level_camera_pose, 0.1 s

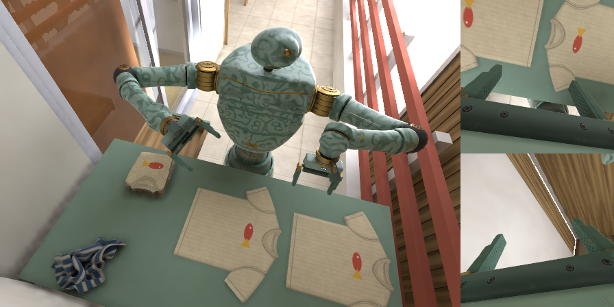R -49 557 398, 72 -12 -68, 61 -35 71, 110. L 317 729 386, -6 97 -25, -97 0 26, 110. Base. Camera 1811, 4 82 57, 100 -5 0
R488639350572488432561465571110 L579682346494597475403500526110 B500500500

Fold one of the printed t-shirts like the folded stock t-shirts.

R479646339553497415558428539110
